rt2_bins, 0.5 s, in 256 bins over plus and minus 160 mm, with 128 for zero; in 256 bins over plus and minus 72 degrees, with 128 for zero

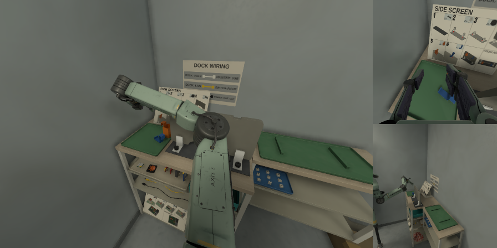R 879 313 1089, 76 5 -65, 6 -100 0, 51. Base. Head 7 30. Camera 246 10 1366, 86 10 -51, 11 -99 0

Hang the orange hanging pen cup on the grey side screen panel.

0 153 101 90 128 128 94 147 128 128 128 128 128
